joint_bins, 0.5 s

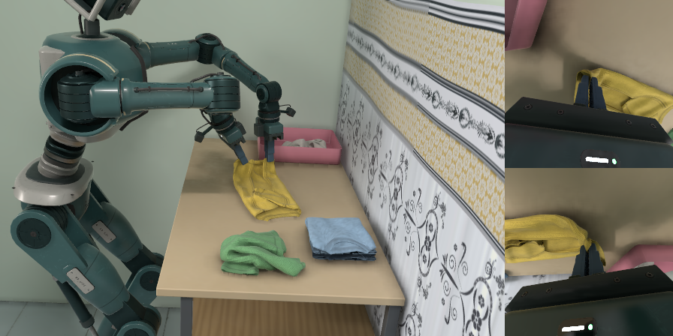R joints 92 -8 -108 90 -119 70 -91, 432 149 65, 47 14 -87, -32 95 -2, 4. L joints 95 37 -110 91 90 -71 -108, 517 184 63, 8 0 -100, 32 -95 2, 4. Torso joints 343. Base. Camera 336 -1390 646, 8 93 -37, 100 -6 6

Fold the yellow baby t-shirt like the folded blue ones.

138 162 138 162 128 121 135 13 143 100 126 117 138 107 137 15 126 128 128 128
